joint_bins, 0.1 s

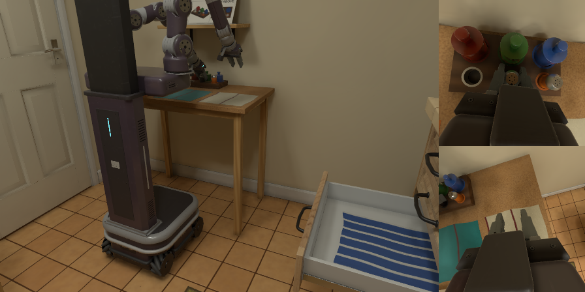R joints 22 5 23 127 -43 -17 28, 451 -300 954, 64 -4 -77, -7 -100 -1, 38. L joints -23 47 17 84 62 -13 -47, 620 4 837, 65 -5 -76, -7 -100 0, 32. Torso joints 648. Base. Camera -1068 -939 1167, 83 41 -38, 44 -90 -2

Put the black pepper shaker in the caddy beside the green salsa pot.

128 128 128 128 128 128 128 102 128 128 128 128 128 128 128 140 128 128 128 128
